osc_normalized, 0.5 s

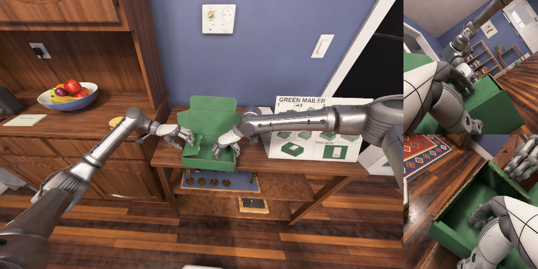R 616 -85 827, 0 -19 -98, 0 98 -19, 70, tips 12 8 134, 25 94 136, 6 94 135, -12 94 131. L 622 118 879, -8 -62 -78, 5 78 -62, 55, tips 13 -16 134, 25 -90 136, 7 -85 135, -11 -86 131. Base. Camera 162 8 1366, 75 5 -66, 7 -100 0

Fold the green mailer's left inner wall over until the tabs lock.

[0.000, -0.003, 0.000, 0.000, 0.000, 0.000, -0.34, 0.000, 0.000, 0.000, 0.001, -0.006, 0.003, 0.008, -0.004, -0.006, 0.000, 0.000, 0.000, 0.007, -0.054, -0.051, 0.130, 0.072, -0.072, -0.07, -0.003, 0.007, 0.000, 0.000, 0.011, -0.001, 0.000, -0.009, 0.001, 0.000, 0.000, 0.000, 0.000, 0.000, 0.000]
